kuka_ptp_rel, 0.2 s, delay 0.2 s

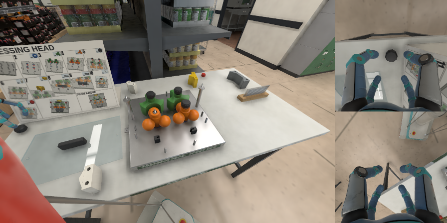R joints 41 70 -53 115 74 -83 1, 380 -340 1015, 0 1 -100, 63 78 0, 54, tips 0 -34 123, 34 0 123, 0 34 123, -34 0 123. L joints -17 98 -58 84 -43 21 38, 80 700 885, 1 0 -100, 5 100 0, 74, tips 0 43 123, 43 0 123, 0 -44 123, -43 0 123. Torso joints 621. Base. Head 30 46. Camera 145 40 1216, 60 35 -72, 50 -87 0

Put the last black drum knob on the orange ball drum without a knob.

R: GRIP(53.4)
L: PTP_REL {A1 0.05, A2 -0.03, A3 -0.01, A4 -0.04, A5 -0.06, A6 0.04, A7 0.05}
L: GRIP(74.4)
